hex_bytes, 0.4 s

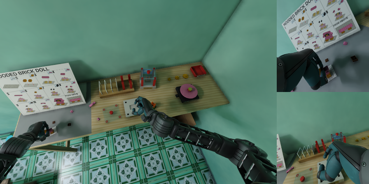R -28 595 246, -73 67 15, 21 0 98, 13, tips 18 27 106, 18 67 108, 7 43 74, -10 40 66. L -559 724 139, -2 100 3, 47 3 -88, 4, tips 18 -33 106, 18 -60 108, 6 -45 62, -11 -43 56. Base. Head -13 60. Camera 1516, 0 87 50, 100 0 0

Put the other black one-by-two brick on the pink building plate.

800800800800800800DD78008008008008008008008008008008008008067F47EB800800800EA17FB85D8287F179C819800800800800800800800800800800800
